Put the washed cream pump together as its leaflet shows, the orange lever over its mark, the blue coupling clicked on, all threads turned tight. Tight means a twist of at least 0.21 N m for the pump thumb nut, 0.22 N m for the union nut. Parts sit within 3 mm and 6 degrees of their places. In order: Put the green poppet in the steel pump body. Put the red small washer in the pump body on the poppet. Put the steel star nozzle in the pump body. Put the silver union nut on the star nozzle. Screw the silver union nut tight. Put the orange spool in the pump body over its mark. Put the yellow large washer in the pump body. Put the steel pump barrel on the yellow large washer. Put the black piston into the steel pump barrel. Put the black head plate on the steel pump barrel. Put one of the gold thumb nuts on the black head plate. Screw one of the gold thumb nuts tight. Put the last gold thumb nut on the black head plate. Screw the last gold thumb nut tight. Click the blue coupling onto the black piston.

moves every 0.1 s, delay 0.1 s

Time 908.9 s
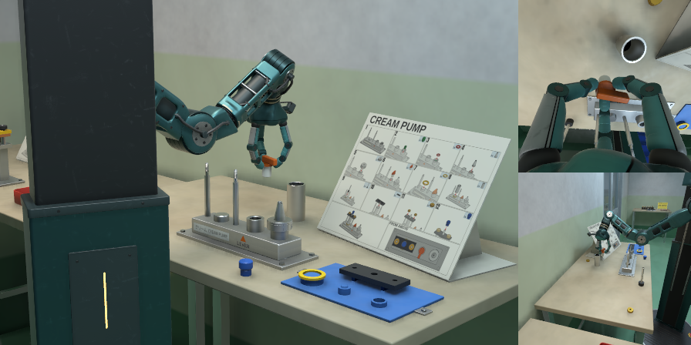C512 R503595726500600500534500406027t500480652i519511652m481511652e463568675

B427499540
B427499541
B427499541
B428498541
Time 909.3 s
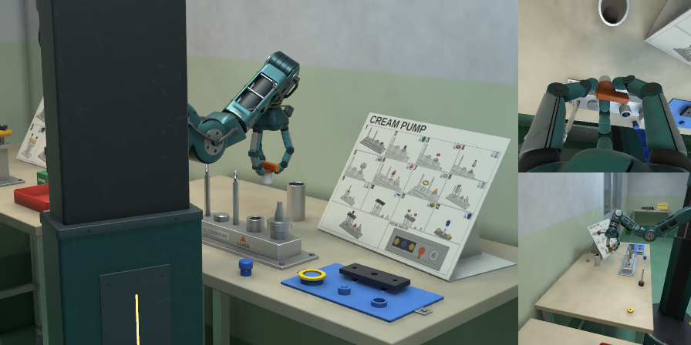C512 R503595706500600500545500410027t500480652i519511652m481511652e469568652

B430498540
Ri489495495m511495495 B434498537
B437499534
B442499532
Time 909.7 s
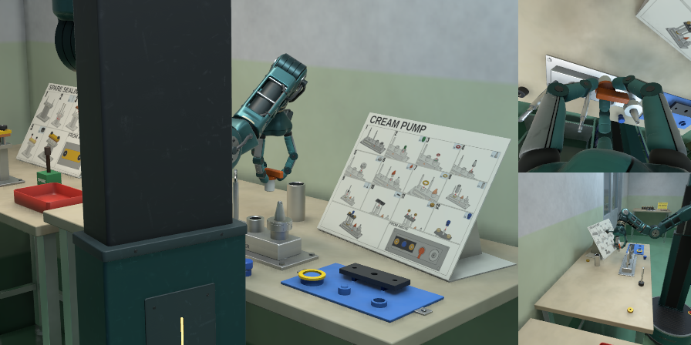C512 R505595689500600500554500416027t500480652i519511652m481511652e477568630

B447499530
B453499527
B460499522
B467500518
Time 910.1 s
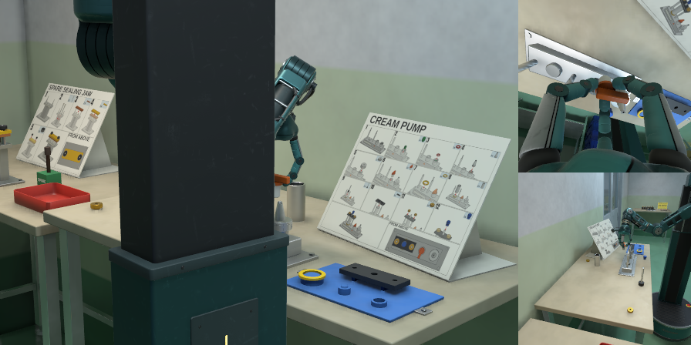C512 R507595676500600501561500421027t500480652i519511652m481511652e484568615

R500501501 B475500514
B482500510
B490500506
hold
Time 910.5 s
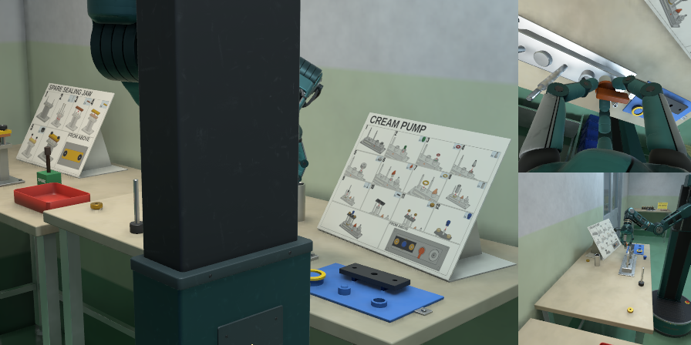C512 R509595670500600501564500423027t500480652i519511652m481511652e489568607

hold
hold
hold
hold
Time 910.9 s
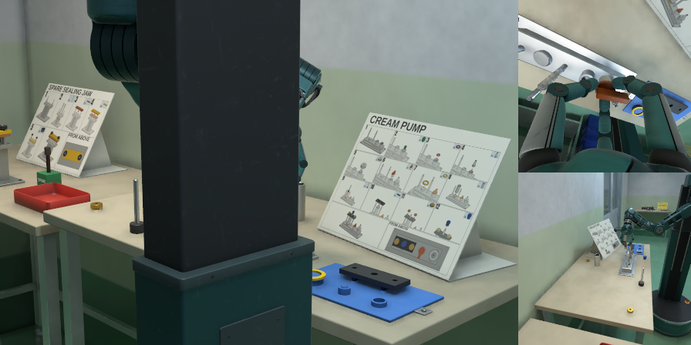C512 R509595670500600500564500423027t500480652i519511652m481511652e489568606

R499500499500501500500
R497501500500503500500
R493503501500506500500
R490504501500509500500
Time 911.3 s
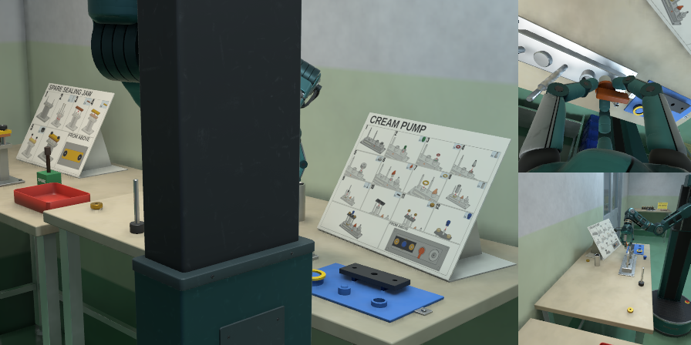C512 R508596670500600500562500421027t500480652i519511652m481511652e489568606

R486504499500512500500
R484503498500514500500
R483504498500515500500
R485505498500515500500
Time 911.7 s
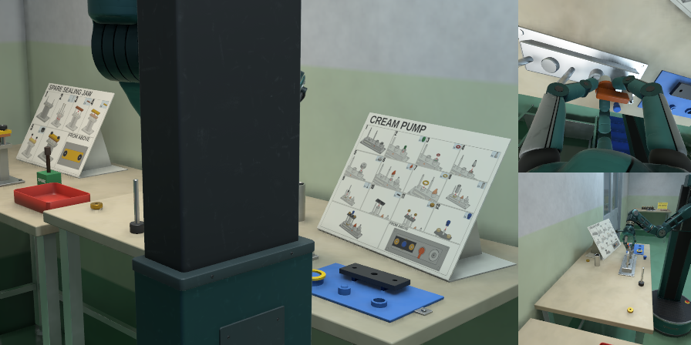C512 R502597670500600500546500411027t500480652i519511652m481511652e484573604

R487506499500513500500
R491507499500511500500i490495496
R494506499500509500500
R496506499500507500500
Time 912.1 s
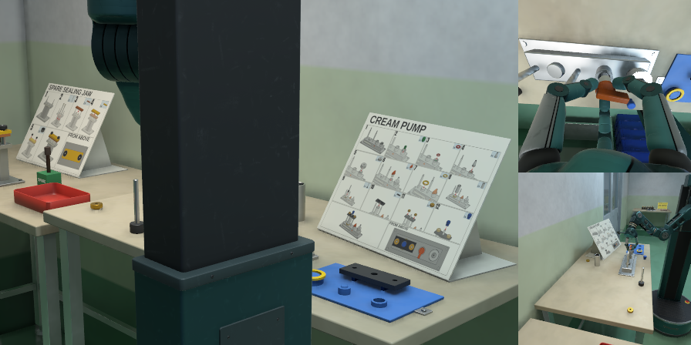C512 R498600669500600500529500404027t500480652i520511652m481511652e479577602

R497504499500504500500
R498503499500502500500
hold
R500500500500501500500
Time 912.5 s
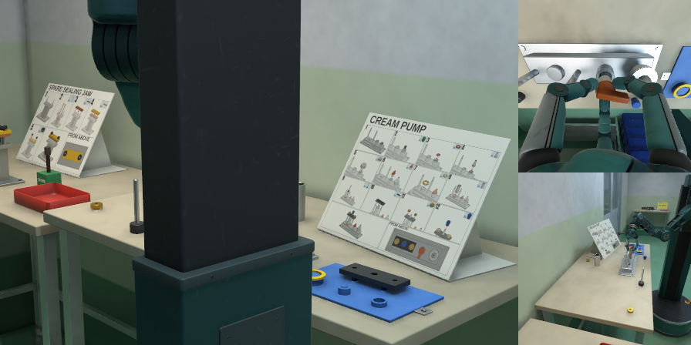C512 R497602669500600500524500403027t500480652i520511652m481511652e478579601

hold
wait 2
R501501500
R501503500
R500505499
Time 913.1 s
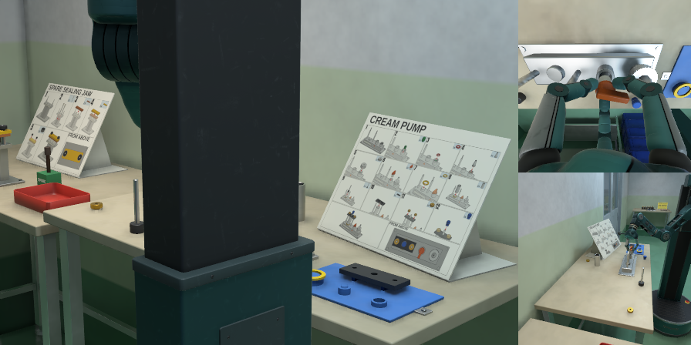C512 R497602669500600500523500403027t500480652i520511652m481511652e478579601

R500506499
R500506500
R500506500
R500506500
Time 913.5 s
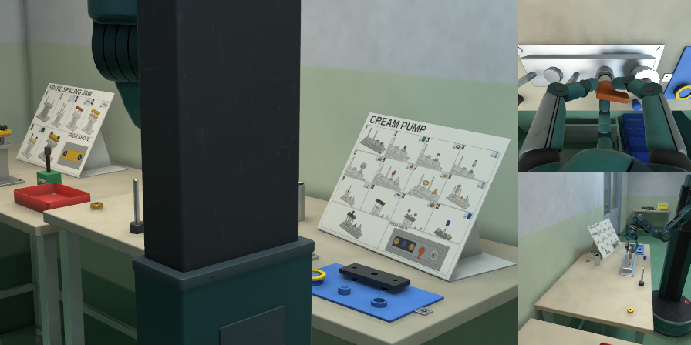C512 R497604669500600500523500403027t500480652i520511652m481511652e477580600

R500506500
R500506500
R500507500
R500506500
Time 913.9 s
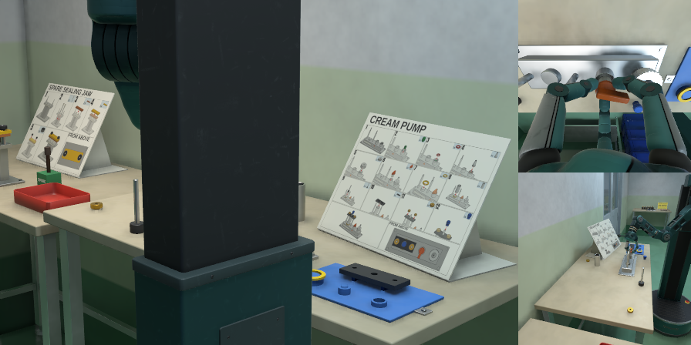C512 R497606669500600500523500403027t500480652i520511652m481511652e477581599

R500506500
R500505500
R500505500
R500505500
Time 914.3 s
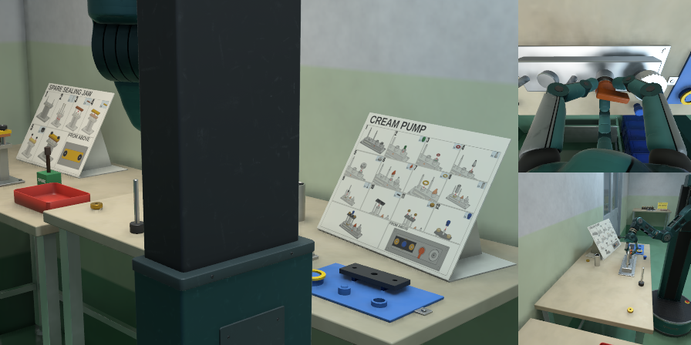C512 R497609669500600500523500403027t500480652i520511652m481511652e476581598

hold
R500501500
hold
hold
R500501500t500505498i492496497m508496497
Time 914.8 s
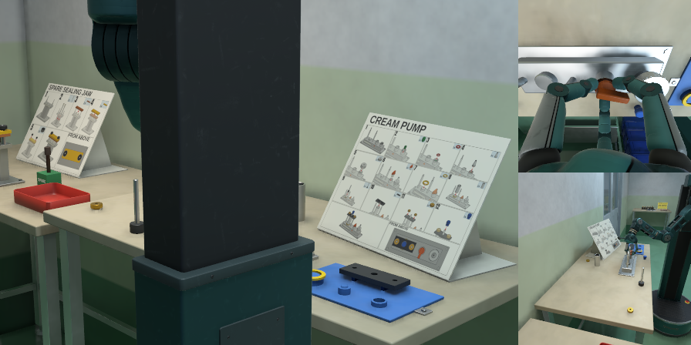C512 R497610669500600500523500403027t500480652i520511652m481511652e476582598

R500502500t500501499i498499499m502499499
Rt500499500i501500500m499500500
Rt500499500i501501500m499501500
Rt500498500i501501500m498501500
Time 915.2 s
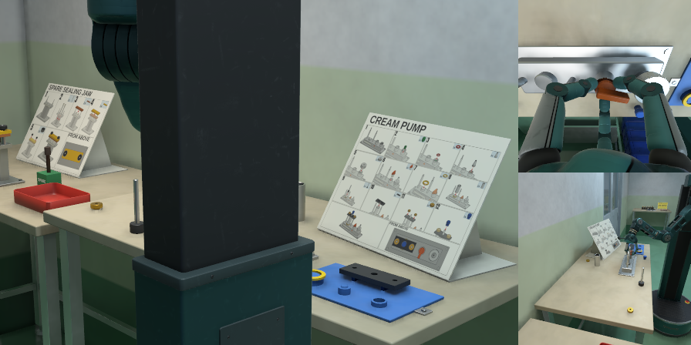C512 R497611669500600500523500403029t500478652i521512652m480512652e476582598

Rt500498500i502501500m498501500
Rt500493500i504502500m495503500
Ri503502500m495503501
hold
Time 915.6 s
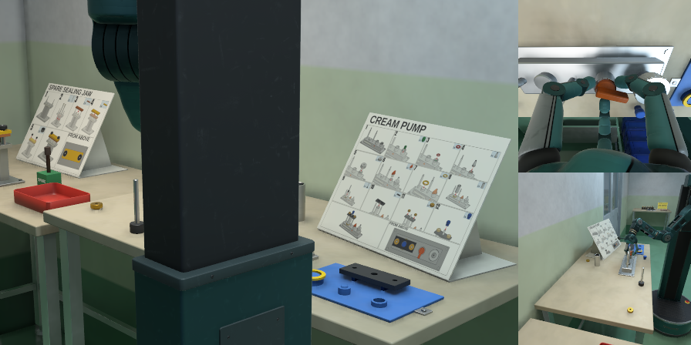C512 R497611669500600500523500403038t500473652i524514652m476514652e476582598

Rm499500500
hold
Rm501500500
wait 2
R500495500t500494500i506503500m495503500
R500491500t500488500i511506500m490506500
R500486500t500484500i515508500m486508500
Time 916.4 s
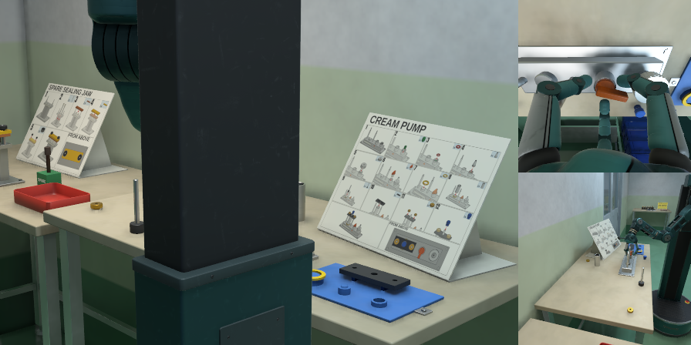C512 R497610669500600500523500403048t500467652i528516652m472516652e476582598

R500484500t500487500i512507500m488507500
R504484502
R509487504499501500500
R516488507499502500500
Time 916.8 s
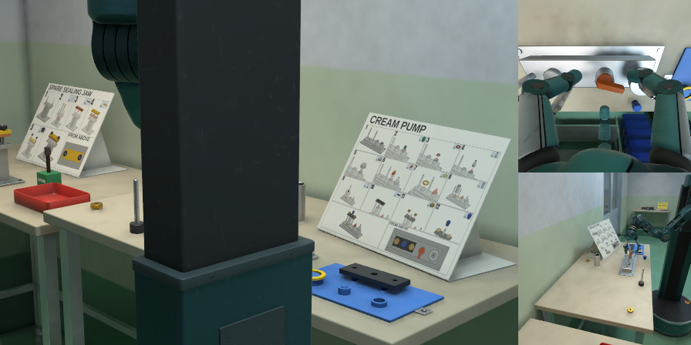C512 R498604669500600500523500403078t500452652i541524652m459524652e477580600

R522490509500502500500
R526498509
R525507508
R519513506500499500500
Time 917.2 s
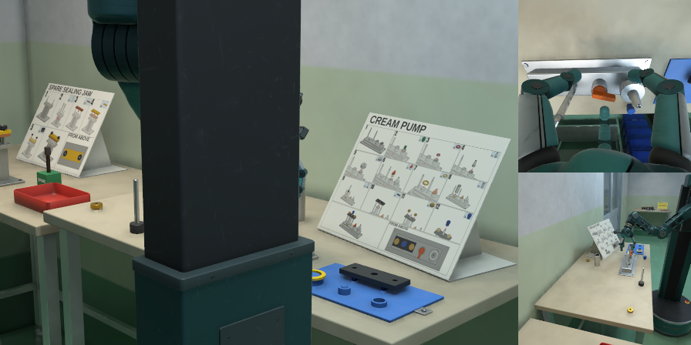C512 R507601673500600500521500402079t500452652i541524652m459524652e482574604

R512514506
R506512503501498500500
R502508501
R500504500
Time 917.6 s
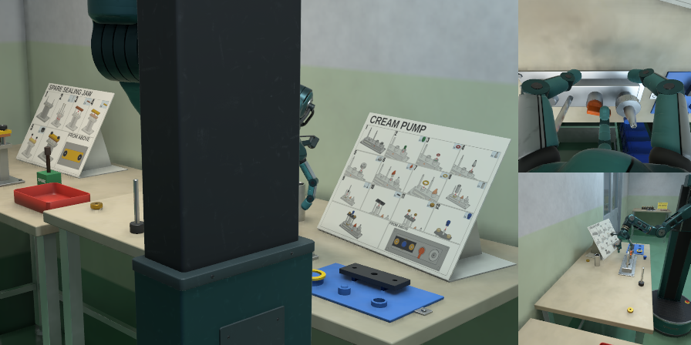C512 R512607675500600500523500403079t500452652i541524652m459524652e485572604

hold
R500500500
hold
R500500499
R498500496
R496500492499500499500
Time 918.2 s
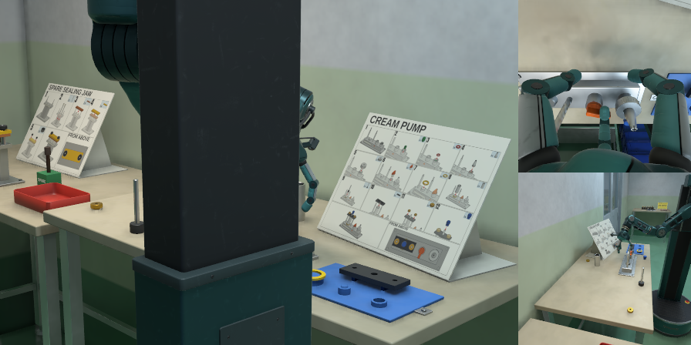C512 R512607675500600500523500403079t500452652i541524652m459524652e485573604

R494500491
R493500493
R493501494
R493500495
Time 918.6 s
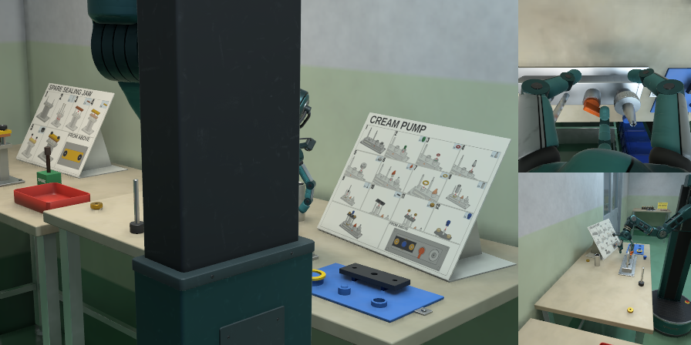C512 R510607672501600500523500403079t500452652i541524652m459524652e484575602

R492500497
R492500498
R493500499
R494500500
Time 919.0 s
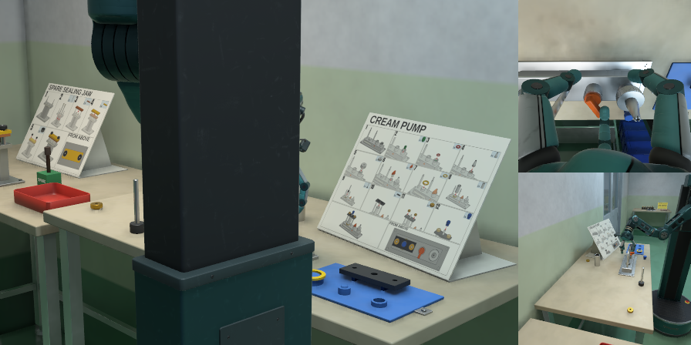C512 R507608670501600500523499403079t500452652i541524652m459524652e482577601

R495500500
R495500500
hold
R498500500
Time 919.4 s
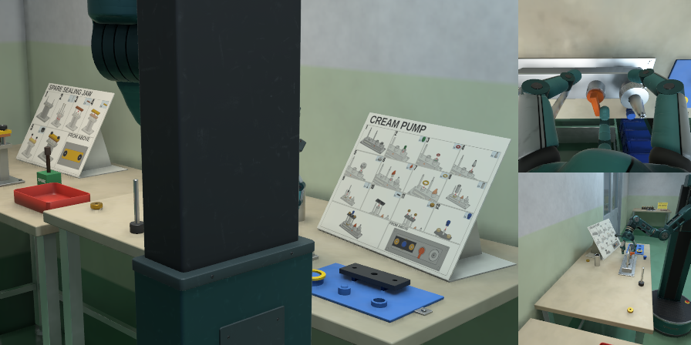C512 R504608670501600500523499403079t500452652i541524652m459524652e481578600

R499500500
hold
hold
hold
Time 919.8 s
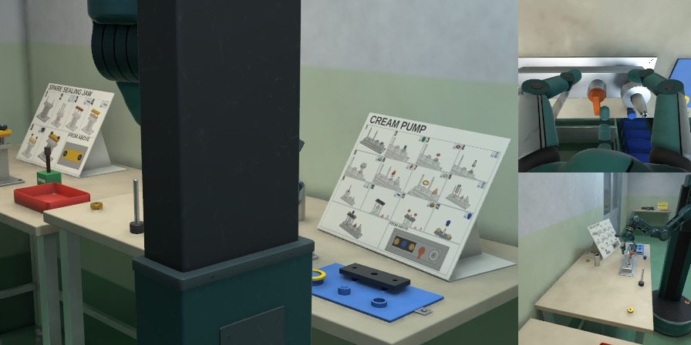C512 R504608670501600499523499403079t500452652i541524652m459524652e480578600

hold
R501500500
R502499500
R502495500
R501491499
R501490498500501500500
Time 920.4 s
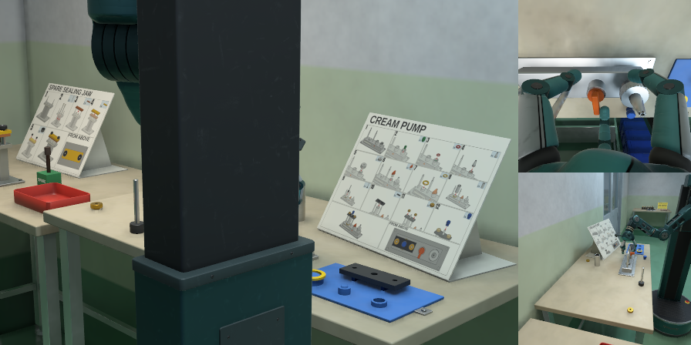C512 R504606670501600499523499403079t500452652i541524652m459524652e481578601

R503491495500502500500
R508493488500504500500
R513495479500506500500
R518497469500509500500
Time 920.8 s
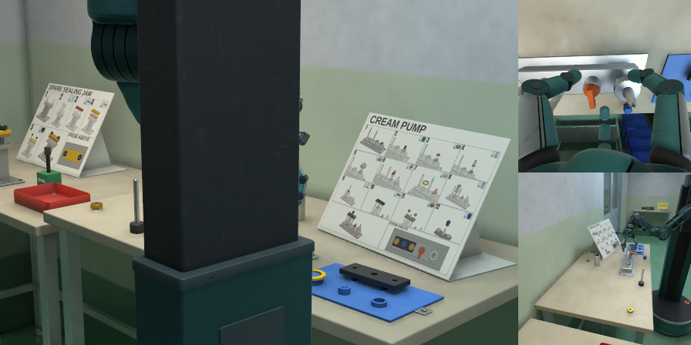C512 R507603667501600500519500402079t500452652i541524652m459524652e482578600

R521498460500511500500
R523500454500512500500
R523503451500512500500
R520506450499513500500
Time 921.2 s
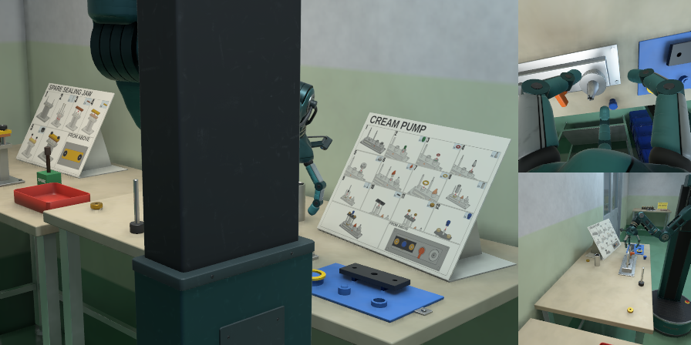C512 R516602650501600501503501400079t500452652i541524652m459524652e484583591

R516510449499513500500
R512513451499512500500
R509516453499511500500
R506518460499510500500
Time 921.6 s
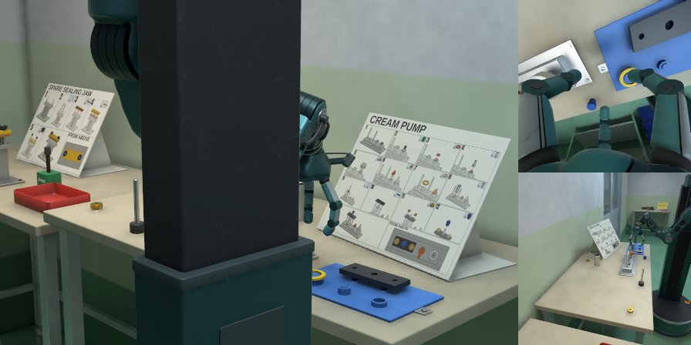C512 R522607629500600500485500401079t500452652i541524652m459524652e483590578

R504519468499508500500
R502518477500506500500
R501516485500505500500
R500513492499504500500
